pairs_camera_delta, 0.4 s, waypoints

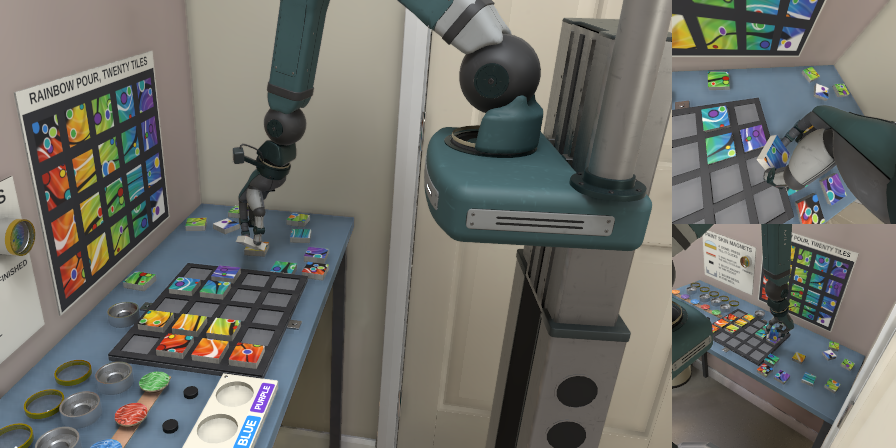R -163 27 1149, -2 100 -2, -48 0 88, 25, tips 15 19 124, 15 74 125, 6 44 63. Base. Camera 593, 2 -91 -41

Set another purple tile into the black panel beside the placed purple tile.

position x=+4 y=+20 z=-10 rotation rx=+18.9 ry=-32.3 rz=-7.0 grip=-15 thumb thumb_x=+1 thumb_y=+12 thumb_z=-2 index index_x=+1 index_y=-11 index_z=-2 middle middle_x=+0 middle_y=+0 middle_z=+0 | base forward=+0 left=+0 turn_left=+0.0
